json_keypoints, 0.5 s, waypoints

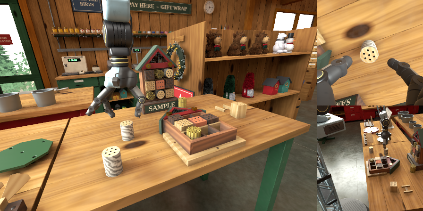R 693 32 116, 3 2 -100, 82 57 4, 76, tips 0 -51 175, 30 124 157, 0 49 178, -30 125 157. Base. Camera 272 388 325, 55 -77 -33, -82 -57 -5
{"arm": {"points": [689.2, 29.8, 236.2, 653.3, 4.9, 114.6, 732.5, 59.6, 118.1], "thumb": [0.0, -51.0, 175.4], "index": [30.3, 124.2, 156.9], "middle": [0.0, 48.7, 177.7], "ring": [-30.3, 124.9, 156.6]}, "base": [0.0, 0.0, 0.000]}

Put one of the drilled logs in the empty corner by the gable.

{"arm": {"points": [687.8, 29.3, 196.0, 658.7, 9.4, 74.8, 722.9, 53.8, 77.3], "thumb": [0.0, -41.7, 175.4], "index": [30.3, 124.0, 157.0], "middle": [0.0, 39.0, 177.7], "ring": [-30.3, 124.3, 156.4]}}
